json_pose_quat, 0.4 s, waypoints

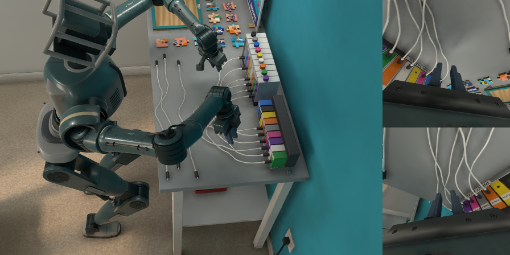R 539 -184 87, 28 -20 -94, 60 80 0, 21. L 531 173 87, 28 21 -94, -63 78 -1, 21. Base. Camera 260 -1014 1348, 9 57 -81, 99 -11 3
{"right": {"position": [0.539, -0.184, 0.087], "rotation": [0.165, 0.311, 0.934, -0.054], "gripper": 0.021}, "left": {"position": [0.531, 0.173, 0.087], "rotation": [0.168, -0.330, 0.927, 0.054], "gripper": 0.021}, "base": [0.000, 0.000, 0.000]}

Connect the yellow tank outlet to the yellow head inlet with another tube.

{"right": {"position": [0.474, -0.226, 0.086], "rotation": [0.148, 0.495, 0.852, -0.088]}, "left": {"position": [0.464, 0.222, 0.086], "rotation": [0.147, -0.514, 0.840, 0.089]}}
